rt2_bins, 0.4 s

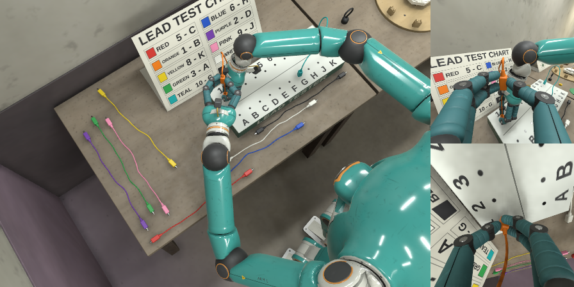R 628 -75 77, 8 25 -97, -83 56 8, 2, tips 0 -10 144, 12 6 145, -12 13 146. L 600 -15 282, 57 -81 -14, -82 -57 0, 8, tips 0 14 144, 12 -12 146, -12 -11 147. Base. Camera 267 413 1351, 21 -24 -95, -77 -63 0

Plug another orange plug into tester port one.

0 128 128 131 128 128 128 255 128 128 128 128 128 128 128 128 128 128 128 128 128 128 128 255 128 128 128 128 128 128 128 128 128 128 128 128
